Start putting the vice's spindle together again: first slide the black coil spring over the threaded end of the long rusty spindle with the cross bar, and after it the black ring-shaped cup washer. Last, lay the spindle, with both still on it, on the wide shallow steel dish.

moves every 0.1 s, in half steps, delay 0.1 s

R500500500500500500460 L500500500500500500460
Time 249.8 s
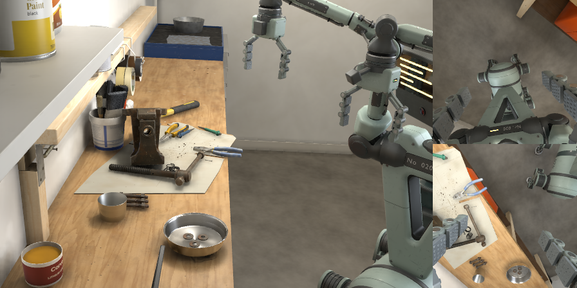C523 R535592607500600500570500429116e609560578 L589603525500600500429500571116e668563504

R474514495500494500460 L482502497504506507460
R435536489500484500460 L456506494507512519460
R407552483500476500500e433508511 L439510490512516524500
R403554482500474500500e429510516 L432510490512520526460
R405550483499476502460e427516516 L436506491511520528460
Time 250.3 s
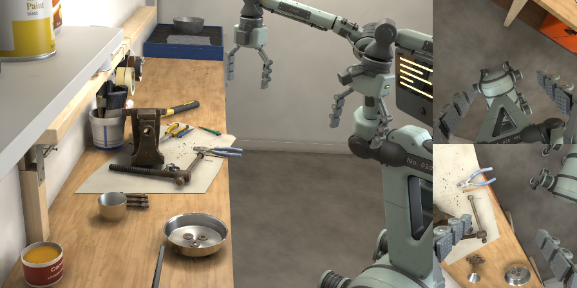C523 R520600604501600500579499439102e600561579 L579605524487599507438486577098e667566499

R405550483499476502460e426522515 L436506491513518528460
R403552482499476502460e423526517 L436508491513518528473
R406554481499476502463e423532517 L437508489513518528500
R417560484499476502500 L439506490514516526500
R431568488499478502500 L437506487514512526500
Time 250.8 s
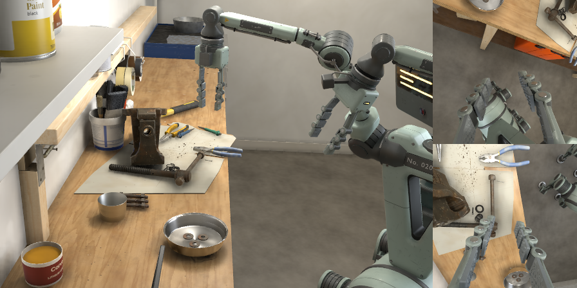C523 R494615599501600500591499459031e578568584 L561607521465591523459463583050e663572489

R449578490499482504500 L437506487516510527500e487532465
R471590494499486502500 L440504486517508527500e487536465
R486600498499488502500 L440502484519506528500e487540463
R496606499499490502500 L439502481519504528500
R500578500499494502500e499506489 L456502486515500521500
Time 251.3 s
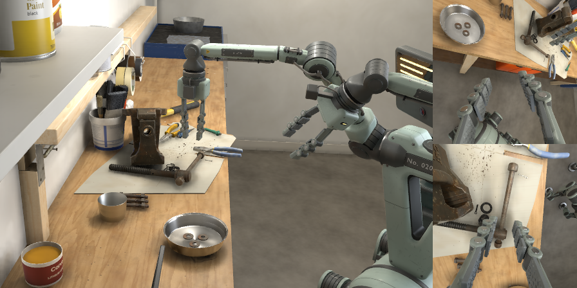C523 R484639597500600500596500473030e568576583 L544608517446574540478442578050e658583480

R502532501 L483502493
R502502501
hold
hold
hold
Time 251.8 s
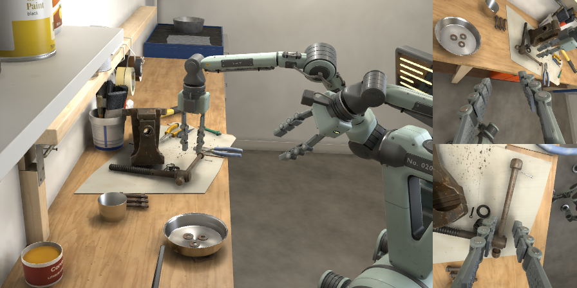C523 R485647597500600500597500474030e568576581 L540608516441568543482437575050e657587476

R500540500500500500497
R500576500500498500500
R498580499e486514492
R501558498e488510497 L498500499
R502528501e494506498
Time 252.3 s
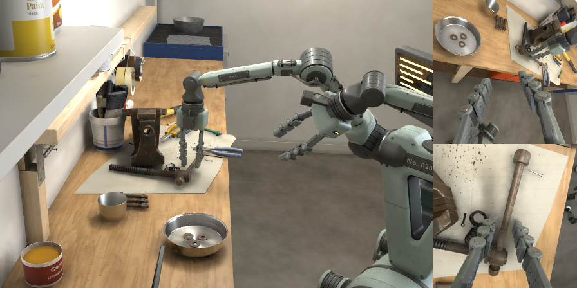C523 R484661597500600500597500475028e565579579 L540609516441568543482437575050e657587476

R500508500e498502499
hold
R502500501500500500473
hold
hold
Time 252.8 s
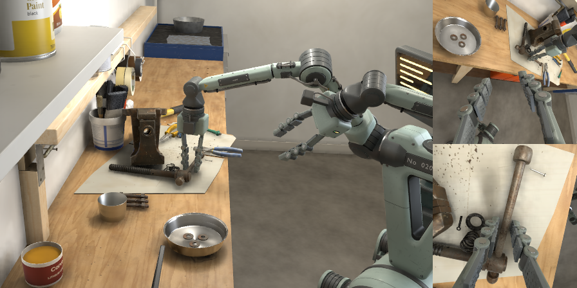C523 R485663597500600500597500475016e565580579 L540608516441568543482437575050e657587476

hold
hold
hold
R491498471502500499500
R485498442504500499500
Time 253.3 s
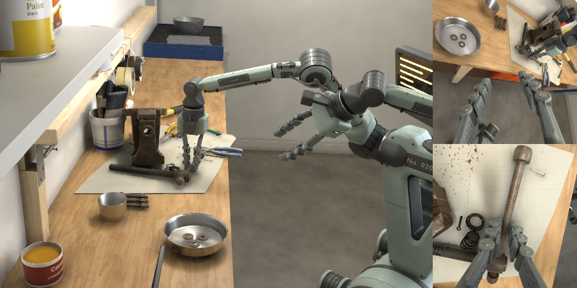C523 R484663597500600500597500475012e565580579 L540608516441568543482437575050e657587476

R481496431506500500500
R484498438504500499518
R491500462
R496500484500498500500
hold
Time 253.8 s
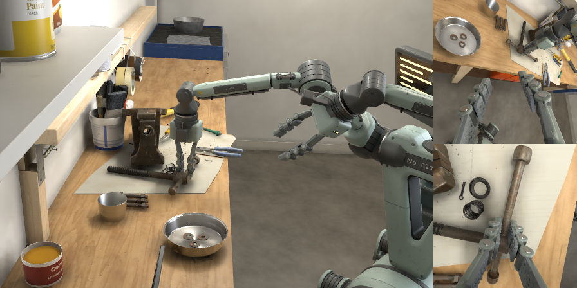C523 R481662583501600504597500474012e564586571 L540608516441568543482437575050e657587476

L500500500
hold
hold
hold
R498458499499496502500e507484514 L473502491510500511500
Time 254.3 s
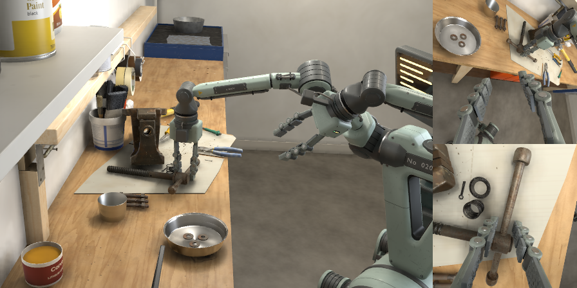C523 R481662583501600504597500475030e563586571 L540608516441568543482437575050e657587476

R496424499499488502500e510474523 L449502482519498522500
R490436497499470502500e503482519 L440502476524496525500
R486470496502450501500e497502503 L440500478526496526500
R482492497501438502500e493506502 L438502477524496525500
R481498495501432502500e493506502 L442502478522496525500
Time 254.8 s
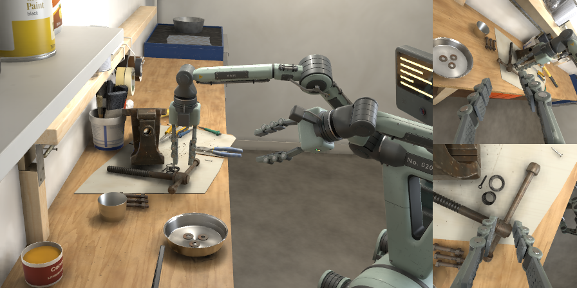C523 R478650582499600504600501503030e564583574 L526609511429547553494421561050e653598470

R481496495501432502500e491504502 L466498487514498516500
R481498495501432502500e492502506
R483500495499432502500e493506502 L500498500
R483498495499432504500e493506502
R481498495501432504500e492508500
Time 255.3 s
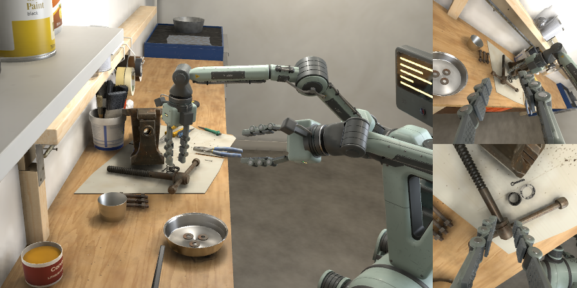C523 R473649580494600502577503563030e562585575 L520609509425535555501416554050e648606468

R481498495501432502500
R481498495501432502500e487508509
R483498495501436502500e490508506
R489498495501460502500e493504502
Re498502501
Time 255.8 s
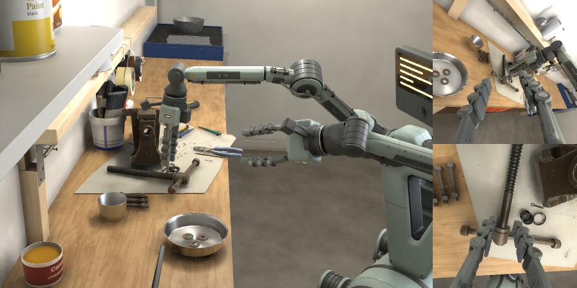C523 R468649579491600499527503596030e559587577 L520609509425535555501416555050e649606468

hold
hold
R498534501498502499500
R496564501498504499500
R496566501
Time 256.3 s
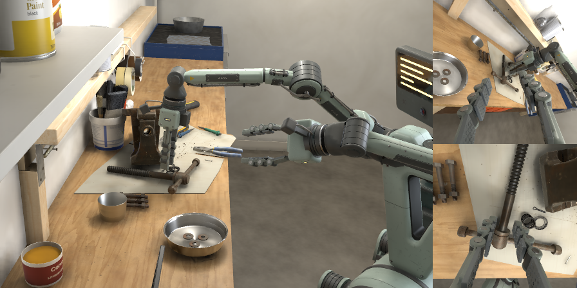C523 R468654579491600498526504597030e558588576 L520608509424535555501416555050e648606468

R496546499
R498524499
hold
hold
R502498501500502500470
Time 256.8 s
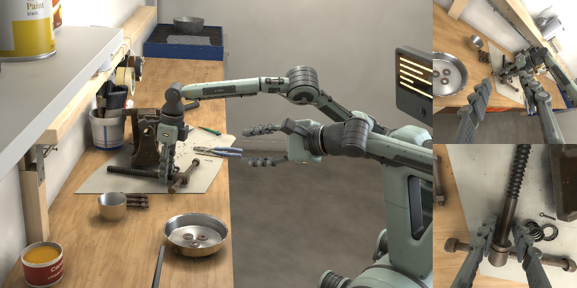C523 R467662579491600498526504596030e557591575 L520609509425535555501416555050e649606468

hold
R500500500
hold
hold
hold
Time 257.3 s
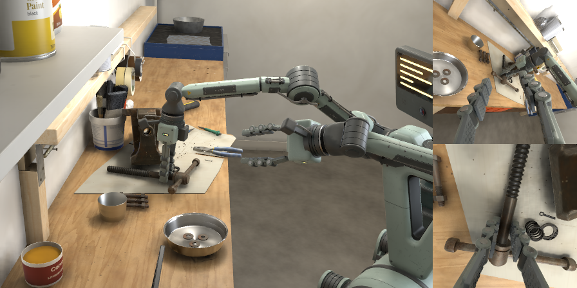C523 R467662579491600498527504596019e557591574 L520609509425535555501416555050e649606468

hold
hold
R501472498
R503446495501500502500
R512426480503500505500
R526418464506498508500
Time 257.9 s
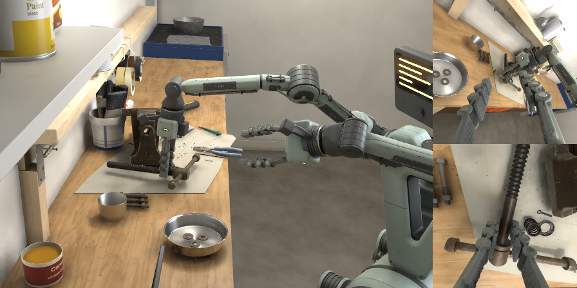C523 R467657578491600499528504596019e558590575 L519609509425535555501416555050e648607468

R531428454508494510500
R533444455508490510500e552470468
R529460462508482510500e550472476
R525468467505474512500e548474482
R525472469503470511500e544478483
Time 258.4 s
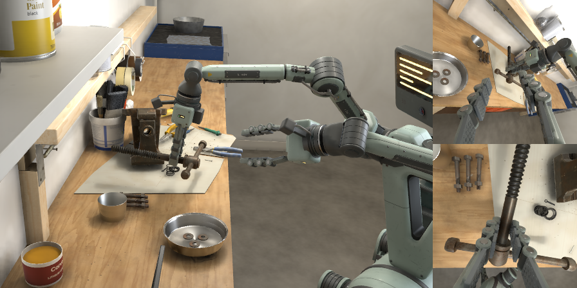C523 R475643567482598503516500599019e570582567 L519609509425535555501416555050e648606468

R522474471503466511500e544486477
R522474473503466511500
R522476473503468511500
R522474473501468513500
R522474473499466512500
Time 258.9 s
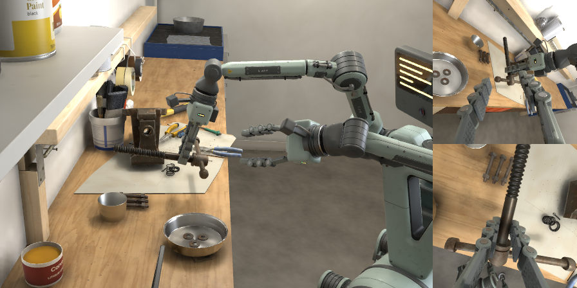C523 R481638559471596497484498599019e583577563 L519609509425535555501416555050e648606468

R522476473499466512500
R522476473499466512500
R524476473497466512500
R524474473495468509500e528482512
R521474475494468509500e524488504
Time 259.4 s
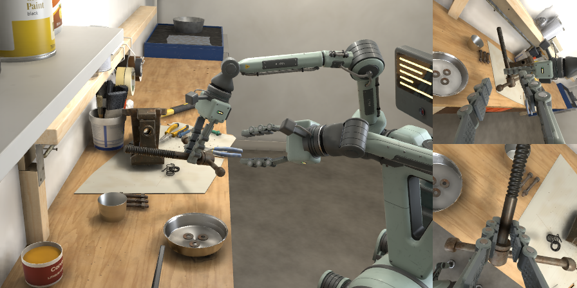C523 R486633551464592484452496588019e593570566 L519609509425535555501416554050e648606468

R520476472493466511500e522492504
R521478475493466511500e519490507
R521476475492466508500e514494504
R521474475492468508500e511496499
R521476475492468508500e507496504
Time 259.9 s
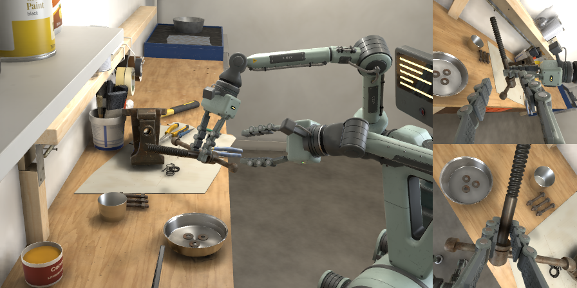C523 R491628544465587465426497567019e598568568 L519609509425535555501416554050e648606468

R521478475492466508500e501498502
R521478477490466506500e497502497
R519478474488466505500e492502500
R519478474488466505500e489502501
R519476474488468505500e487502503
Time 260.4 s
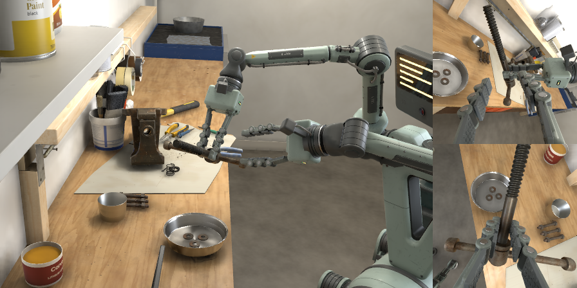C523 R497624536475581447408498539019e597568568 L519609509425535555501416555050e649606468

R519476476490470506500e487502503
R512484487493482502500e491502502
R505492497
hold
R503494503499500502500
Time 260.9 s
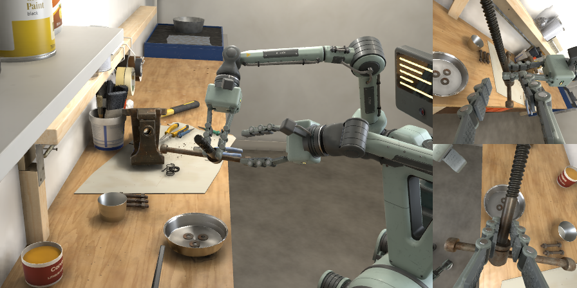C523 R499622532484577439403498523019e594568568 L519609509425535555501416555050e649606468

hold
R502492501498500501500
hold
L497502503500500500488
L475512514500504500500
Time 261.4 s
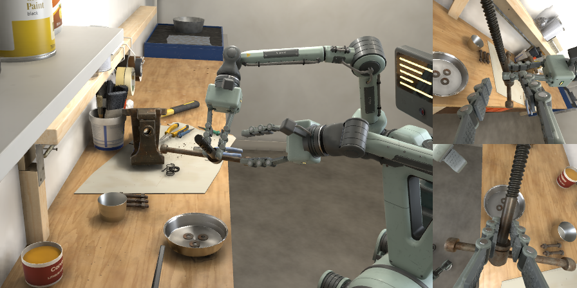C523 R499621532484577438403498523019e594568568 L519609509425535555501416554050e649606468

L450524530500508500500
L431534548500506500500
R501494502 L427536557
L435530555
L449522542
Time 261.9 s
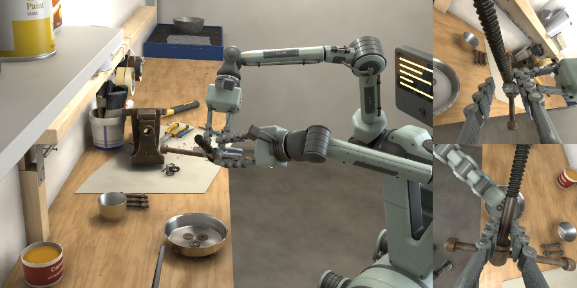C523 R499622532484577439403498523019e594568568 L504617520428536559503416554038e633613478

L473510522
L492502506
hold
L502498501499500502462
hold
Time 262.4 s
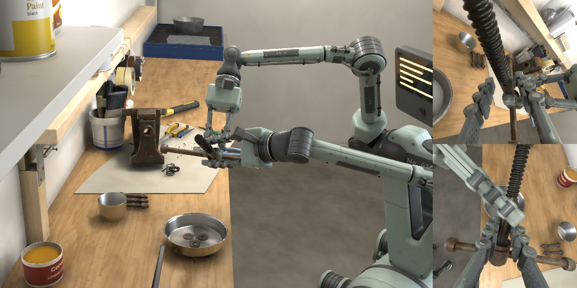C523 R499621532484577439403498523019e594568568 L498620524427535559503416554038e626615485

hold
hold
hold
hold
hold
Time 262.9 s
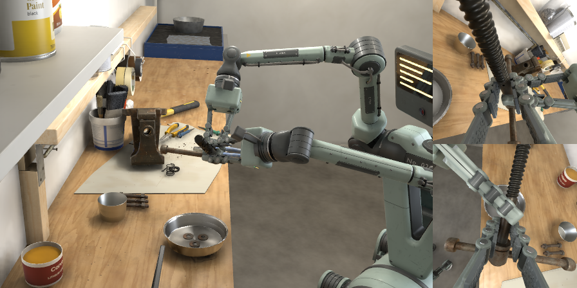C523 R499622532484577439403498523019e594568568 L498619524427535559504416554019e626616485

hold
R501496502499500502523
hold
hold
hold
hold
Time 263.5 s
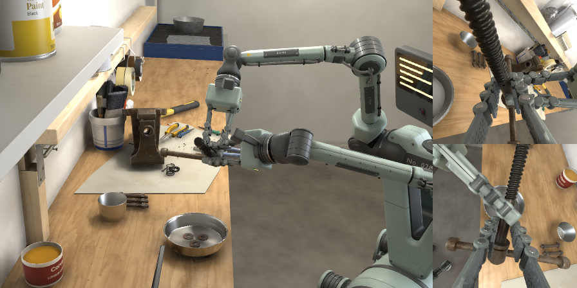C523 R499621532483577438403497523028e595568568 L498621524427536558503417555019e626616485

hold
hold
hold
R504484516
R509454544502500499500
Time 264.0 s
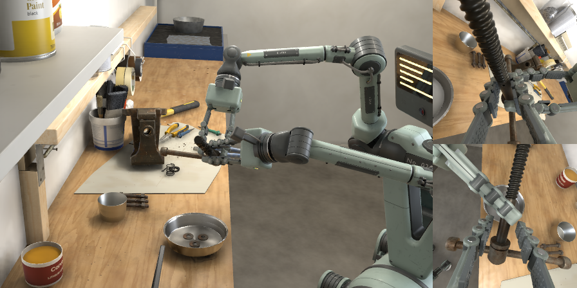C523 R499621532483577438403497522042e595568568 L498620524427536558503417555019e626615485

R501452566507502498500
R481482578514504493500
R460518580521506491500 L501494498493500502500
R449536583525508490500 L499498498480500505500
R449542583527510491500 L501496502471502507500
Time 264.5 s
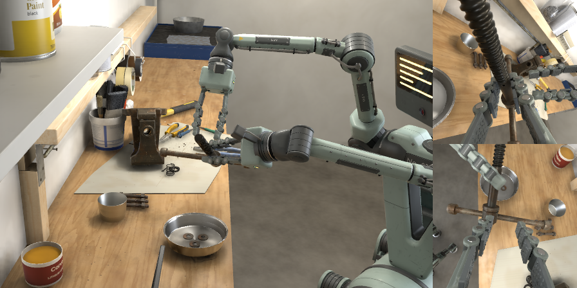C523 R494617551486585449403499526042e589567573 L498620524427538556504420559019e626615486

R450544584527510491500 L501496502467502508500e504466516
R452550580528510489500 L500496500467500508500
R452556578528510489500 L500498500469500508500
R455560575530510489500 L501498502469502508500
R456562571530510489500 L500496500467500508500e506482510
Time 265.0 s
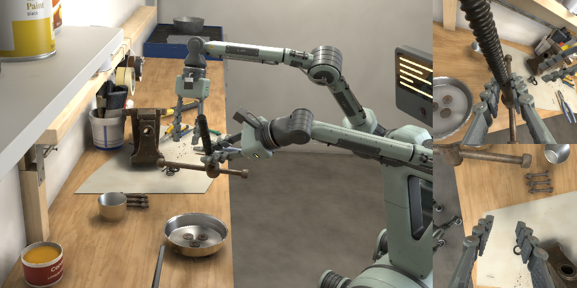C523 R480631574492596475406501535042e570577575 L497621524424550542509443582019e627606490

R456566571530510489500 L502496501467500508500
R458568572530510489500 L500496500468500510500
R469552554522508494500 L501496498477502508500
R485522525511504499500 L504494499489502503500
hold
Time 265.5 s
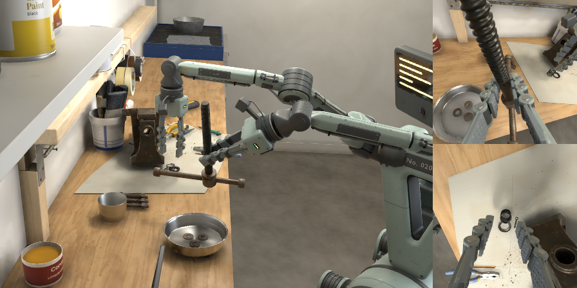C523 R469648591501600499410501543042e553593578 L497622524421555528512469594019e629601493

hold
R502498501
hold
hold
R502496499
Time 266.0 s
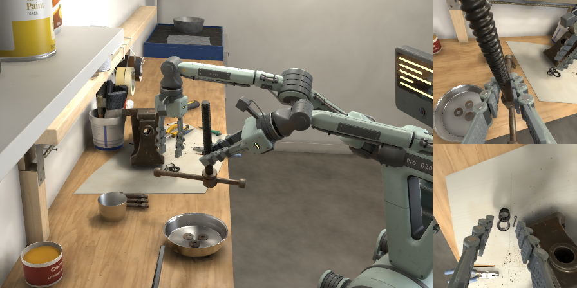C523 R469647591500600500410500543042e553593578 L497622524421555528512469594019e629600493

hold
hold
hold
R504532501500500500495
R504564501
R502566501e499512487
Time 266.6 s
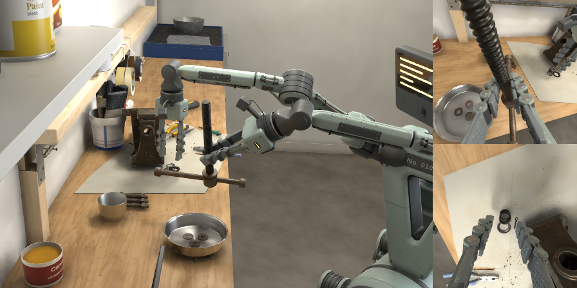C523 R470652591500600500410500543042e553594577 L497621524421555528512469594019e629600493

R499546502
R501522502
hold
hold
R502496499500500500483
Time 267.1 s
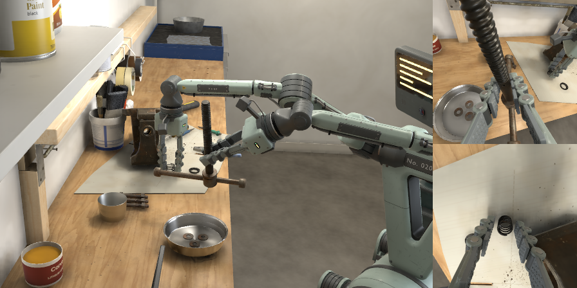C523 R469661591500600500410500543037e553596575 L497621524421555528512469594019e629601493

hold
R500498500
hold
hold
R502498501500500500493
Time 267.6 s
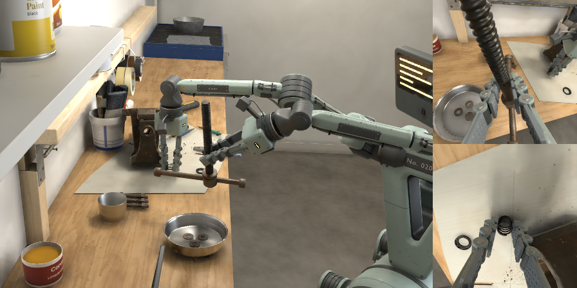C523 R469661591500600500410500543025e553596575 L497622524421555528512469594019e629601493

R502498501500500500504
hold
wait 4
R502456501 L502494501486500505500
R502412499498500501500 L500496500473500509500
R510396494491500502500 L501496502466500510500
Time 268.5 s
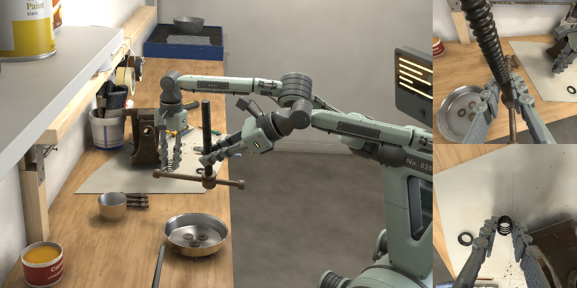C523 R469655590500600500410500543025e553595575 L497622524420555523512477597019e629600494

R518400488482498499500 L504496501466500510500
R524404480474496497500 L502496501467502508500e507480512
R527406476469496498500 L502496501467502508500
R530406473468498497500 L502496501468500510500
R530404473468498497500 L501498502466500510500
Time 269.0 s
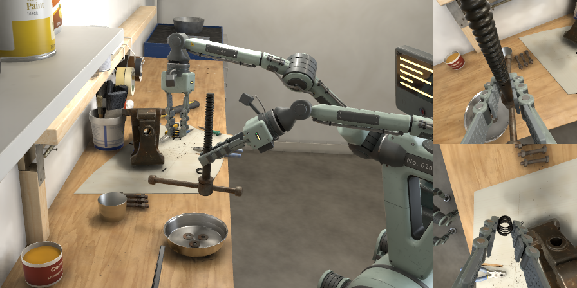C523 R475628586501598479409510540025e556585585 L496623524416554506513510599019e630593499

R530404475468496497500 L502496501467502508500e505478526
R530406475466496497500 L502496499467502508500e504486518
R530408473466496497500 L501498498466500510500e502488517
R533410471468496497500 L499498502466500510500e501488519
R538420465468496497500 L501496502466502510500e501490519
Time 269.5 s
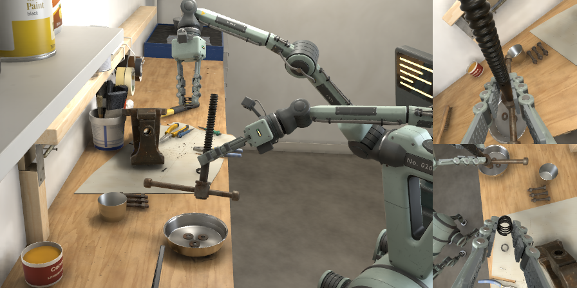C523 R482602578505586450408523531025e559578598 L496624524412546490511542590019e631587506

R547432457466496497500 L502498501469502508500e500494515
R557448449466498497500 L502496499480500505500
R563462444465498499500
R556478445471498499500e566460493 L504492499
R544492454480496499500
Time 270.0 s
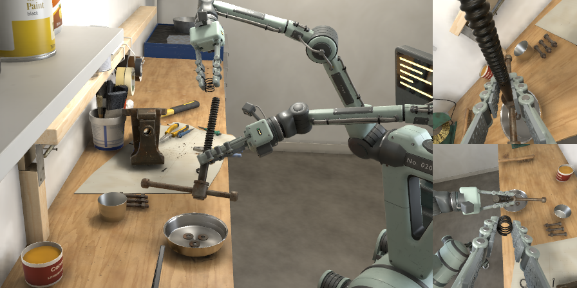C523 R497587565508566425408533520025e572568600 L496624524410540482510559580019e631586510

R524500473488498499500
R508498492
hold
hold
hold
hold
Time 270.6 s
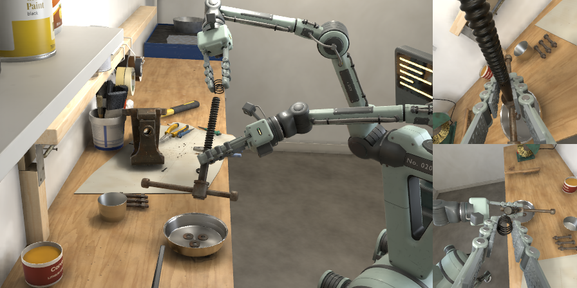C523 R501587560509560420408536516025e579564599 L496624524410540482510558581019e631586510

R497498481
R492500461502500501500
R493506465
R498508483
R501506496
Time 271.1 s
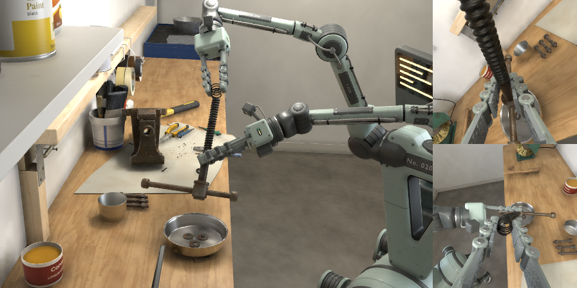C523 R499588553509561421408535516025e577565596 L496624524410540482510558581019e631586510

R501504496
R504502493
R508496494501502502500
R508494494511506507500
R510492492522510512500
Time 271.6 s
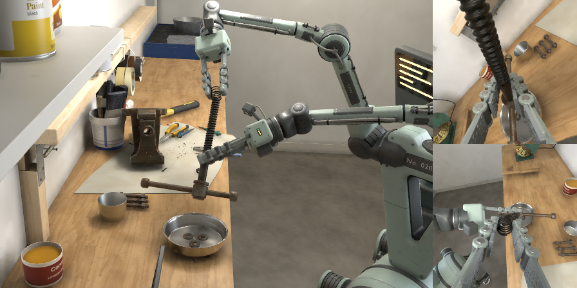C523 R499589552507562422408534518025e579565595 L495624524410540483510558581019e631586510

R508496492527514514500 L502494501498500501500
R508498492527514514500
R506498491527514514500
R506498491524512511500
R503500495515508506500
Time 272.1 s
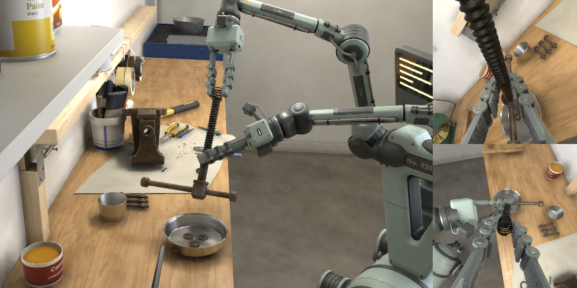C523 R501588549489580440408515537025e589564583 L495624524410539483510558581019e631586510

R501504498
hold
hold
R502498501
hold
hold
